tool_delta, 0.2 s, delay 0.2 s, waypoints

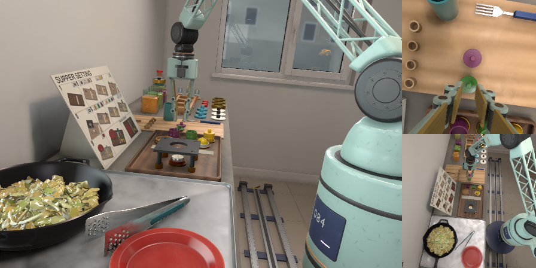R -62 309 1300, 2 100 -2, 100 -2 -6, 28. Base. Camera 385, 2 28 96, 100 -9 0

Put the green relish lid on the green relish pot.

R501499508502502501500 B500500500
